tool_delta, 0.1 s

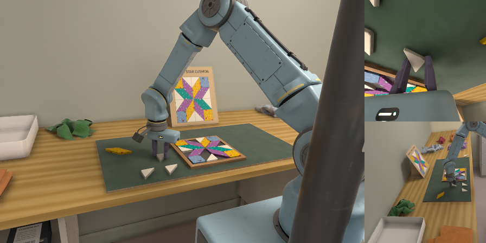R -74 380 788, 0 100 0, -93 0 36, 30. Base. Camera 405, 1 32 95, 100 -4 0

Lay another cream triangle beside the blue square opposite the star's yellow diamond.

R500500500500500500497 B500500500
